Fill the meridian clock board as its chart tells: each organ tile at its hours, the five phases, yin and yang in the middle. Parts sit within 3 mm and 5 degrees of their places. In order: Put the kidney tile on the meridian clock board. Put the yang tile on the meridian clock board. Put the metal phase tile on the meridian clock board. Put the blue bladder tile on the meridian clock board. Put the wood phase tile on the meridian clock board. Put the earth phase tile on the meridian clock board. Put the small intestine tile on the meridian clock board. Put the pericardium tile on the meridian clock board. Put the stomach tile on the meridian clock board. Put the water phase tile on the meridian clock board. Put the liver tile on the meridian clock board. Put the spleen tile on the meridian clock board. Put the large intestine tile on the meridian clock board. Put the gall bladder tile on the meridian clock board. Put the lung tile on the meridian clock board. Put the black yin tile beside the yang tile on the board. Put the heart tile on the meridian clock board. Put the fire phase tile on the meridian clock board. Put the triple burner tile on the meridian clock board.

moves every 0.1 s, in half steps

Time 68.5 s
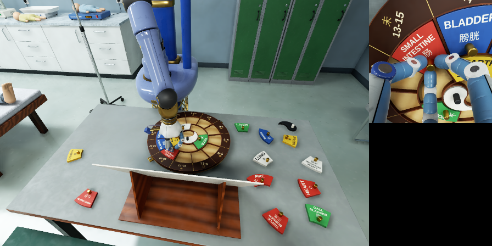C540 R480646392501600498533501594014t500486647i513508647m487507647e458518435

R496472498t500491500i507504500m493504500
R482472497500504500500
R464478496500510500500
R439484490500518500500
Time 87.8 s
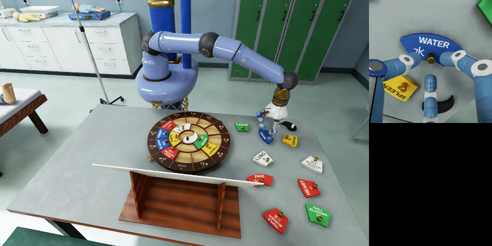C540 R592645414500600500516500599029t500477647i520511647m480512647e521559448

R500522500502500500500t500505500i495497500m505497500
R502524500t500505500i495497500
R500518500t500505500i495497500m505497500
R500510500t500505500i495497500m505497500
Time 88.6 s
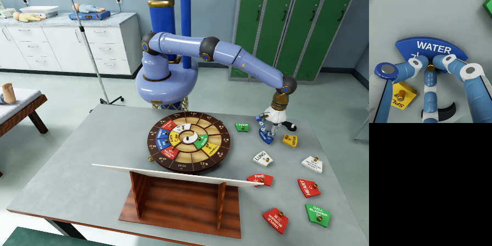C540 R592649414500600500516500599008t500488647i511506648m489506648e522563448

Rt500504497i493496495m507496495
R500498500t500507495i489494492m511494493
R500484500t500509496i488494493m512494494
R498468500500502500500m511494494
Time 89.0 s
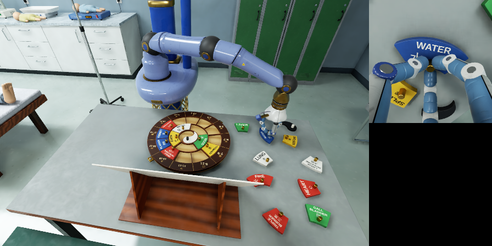C540 R592647414500600500516500599007t500488646i510505646m490506647e522562448

R486454501500510500500
R472448502500522500500
R452456505500542500500
R431470508500560502500
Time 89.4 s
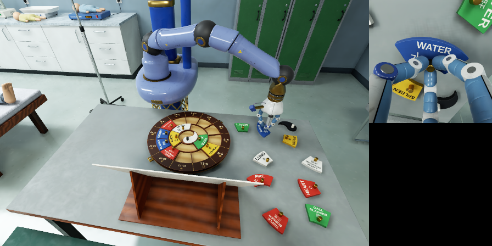C540 R584638415501600500538500592007t500489646i510505647m490506647e517548446

R415484509500572502500
R407492510502578500500
R403496510502582500500
R405498510502582502500
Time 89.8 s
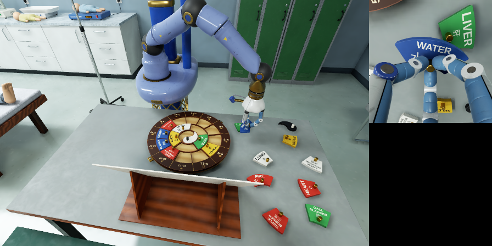C540 R567637416502600499578499562007t500489646i510505647m490506647e506529447

R405500512502582502500
R405500512502582502500
R403498510502582502500
R403498508502582502500e472458526
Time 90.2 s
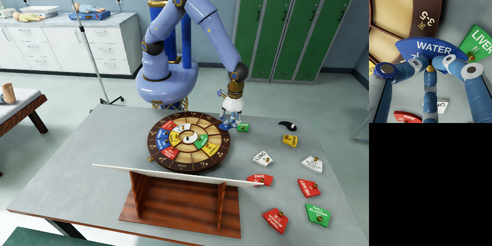C540 R544637418501600499600499498007t500489646i510505647m490506647e498517452

R405498508502580500500e474462526
R407498510502580500500
R405498510502582502500
R405500510502580502500
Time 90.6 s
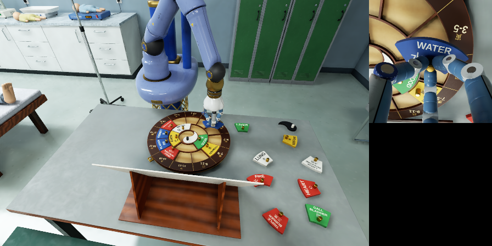C540 R523637420502600499580498440007t500489646i510505647m490506647e492509457

R413500508502574502500
R423500507502566502500
R443508506502550502500
R464518504502530500500
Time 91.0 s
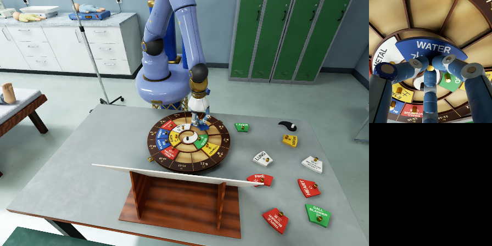C540 R510638422502600500550499413007t500489646i510505646m490506647e487506459

R482526501502514500500
R494528502
R500518502
hold
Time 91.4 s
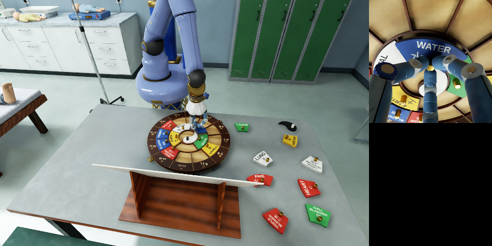C540 R507643422502600500544500410007t500489646i510505646m490506647e488509455

hold
hold
R502502500
R504504502498502502500
R504508502
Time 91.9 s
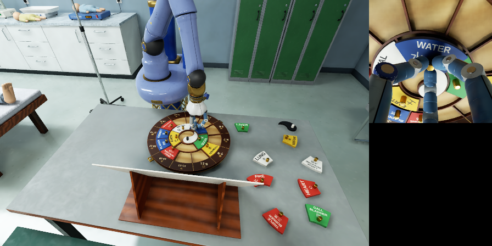C540 R508643422501600500544499410007t500489646i510505646m490506647e489509455

R502512502
R498512500
R498510500
R500506500
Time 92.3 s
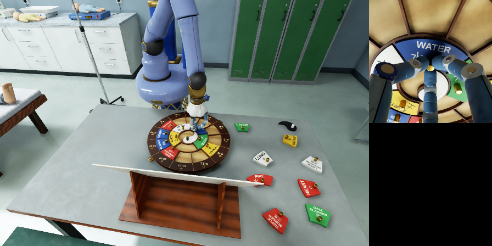C540 R508646422501600500544499410007t500489646i510505646m490506647e490510454

hold
hold
Rt500509495i490494494m512495493
Rt500506497i492495496m509496496
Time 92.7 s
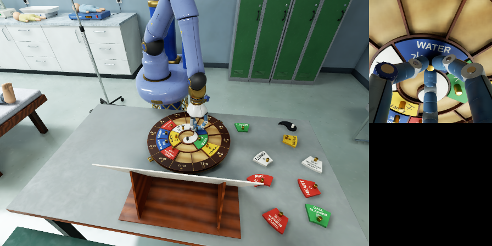C540 R508646422501600499544499410007t500489646i510505647m490506647e491511454

R500500500t500502499i497498499m503499499
R500502500t500499500i500501500m499500500
Rt500499500i501501500m499500500
Rt500498500i502501500m498501500
R500498500t500498500
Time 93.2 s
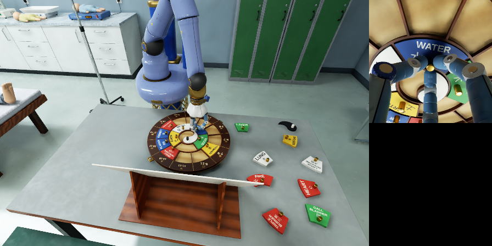C540 R508647422501600499544499410010t500487647i511506647m488506647e491511454

R500492500t500494500i505503500m495503500
R500482500t500491500i508505500m492505500
R502474500
R514474501500498500500
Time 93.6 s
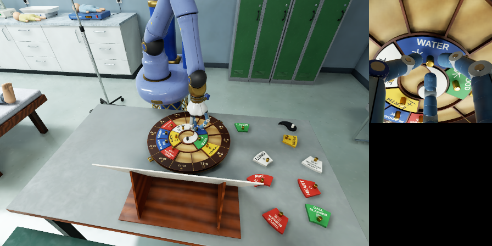C540 R508643422501600499544499410027t500478647i518510647m482511647e490509456

R534480502500496500500
R564488502500494500500
R590492504500492500500
R608496505500488500500
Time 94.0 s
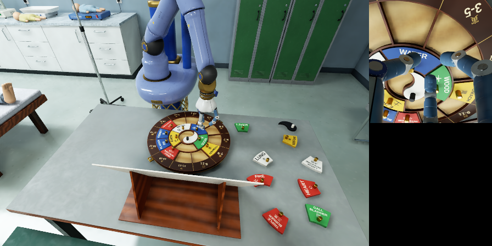C540 R521640423501600500547499412030t500477647i520511647m480512647e495509459

R618500506500486500500
R624504504500488500500
R622510504500488500500
R612514505500488500500
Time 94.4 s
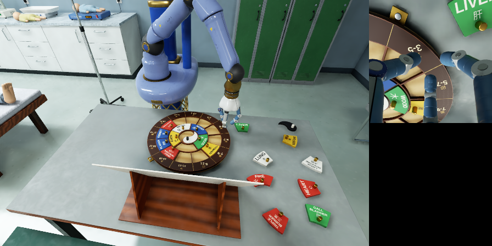C540 R547641424500600500556500417030t500477647i520511647m480512647e508518462

R600518506500490498500
R574516503498492498500
R546512501
R522504501500498498500
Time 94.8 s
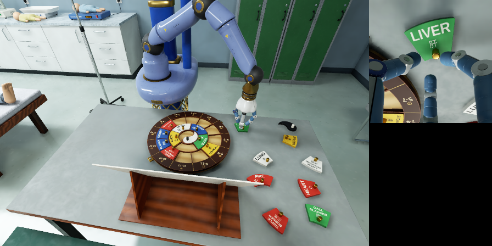C540 R563644425499600500560500420030t500477647i520512647m480512647e516527462

hold
R500500498
hold
R498502500t500503500i497498500m503498500
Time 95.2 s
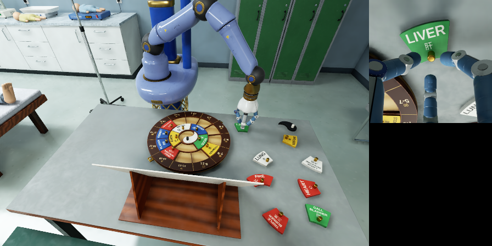C540 R565644425500600500561500420030t500477647i520512647m480512647e516528462

R500512502t500505500i495497500m505497500
R502524502t500505500i495497499m505497499
R502526502t500505500i494497499m506497499
R500520502t500505500i495497500m505497500
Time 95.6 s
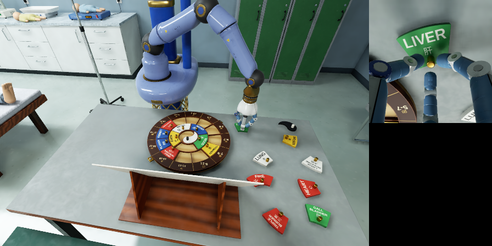C540 R565648425500600500561500420019t500483647i515508647m485509647e518530461

R500510500t500505500i496498500m504498500
Rt500505500i496498500m504498500
R500500500t500505500i495497500m505497500
Rt500500499i499500500m502499500
